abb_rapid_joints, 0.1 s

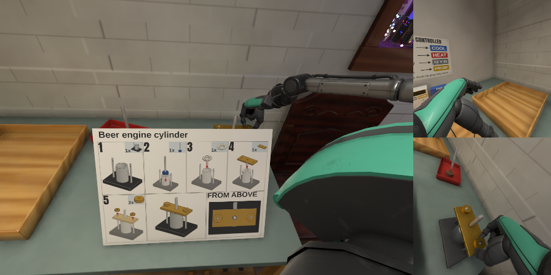R joints 61 107 -76 102 100 -33 -7, 404 -547 142, -1 0 -100, 100 0 -1, 10, tips 14 29 124, 16 66 126, 7 43 72, -10 40 64, -22 40 58. L joints -9 10 12 137 20 -50 36, 485 249 204, 61 -41 -67, -78 -48 -41, 96, tips 15 12 123, 21 -106 124, 4 -106 125, -13 -107 122, -28 -104 102. Torso joints 272. Base. Head -41 37. Camera 107 -58 555, 54 -53 -66, -65 -75 6
T_ROB_R: MoveAbsJ [61.0,106.6,-75.7,102.2,99.8,-33.4,-6.8], vmax, fine, tool0;
T_ROB_R: g_MoveTo 10.2;
T_ROB_R: Set_thumb [14.3,29.5,124.5];
T_ROB_R: Set_index [15.7,66.2,125.7];
T_ROB_R: Set_middle [6.6,43.2,72.3];
T_ROB_R: Set_ring [-9.7,40.1,64.0];
T_ROB_R: Set_little [-21.6,40.0,58.0];
T_ROB_L: MoveAbsJ [-9.3,9.8,12.2,136.7,19.7,-50.1,35.7], vmax, fine, tool0;
T_ROB_L: g_MoveTo 96.0;
T_ROB_L: Set_thumb [15.0,12.0,123.1];
T_ROB_L: Set_index [21.1,-105.6,124.2];
T_ROB_L: Set_middle [4.0,-106.2,125.3];
T_ROB_L: Set_ring [-12.6,-106.9,121.5];
T_ROB_L: Set_little [-28.1,-104.4,102.2];
Set_torso [272.5];
Set_base [0.0,0.0,0.0];
Set_head [-41.1,36.9];

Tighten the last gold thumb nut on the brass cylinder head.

T_ROB_R: MoveAbsJ [61.0,106.6,-75.6,102.3,99.7,-33.5,-6.6], vmax, fine, tool0;
T_ROB_R: g_MoveTo 13.9;
T_ROB_R: Set_thumb [15.1,25.4,124.5];
T_ROB_R: Set_index [14.8,69.3,125.7];
T_ROB_R: Set_middle [6.5,43.2,72.4];
T_ROB_R: Set_little [-21.3,40.0,57.7];
Set_base [-0.1,0.1,0.0];
